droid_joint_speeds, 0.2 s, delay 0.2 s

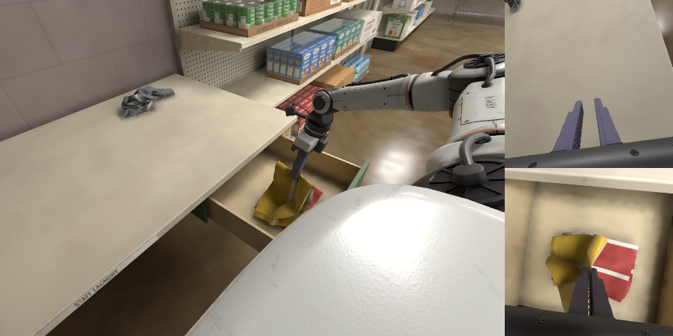R joints 54 91 -80 80 107 -57 -19, 365 -598 794, 17 13 -98, 2 -99 -12, 3. L joints 55 25 -37 78 57 -79 -65, 654 135 920, 41 -40 -82, -90 -2 -44, 22. Torso joints 357. Base. Head -52 42. Camera 122 -66 1333, 46 -59 -67, -79 -61 0

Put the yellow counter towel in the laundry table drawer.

[-0.08, -0.15, -0.04, -0.37, 0.24, 0.03, -0.33, 1.00, 0.00, 0.00, 0.00, 0.00, 0.00, 0.00, 0.00, 0.83, 0.000, 0.000, 0.000, 0.00, 0.00, 0.00]
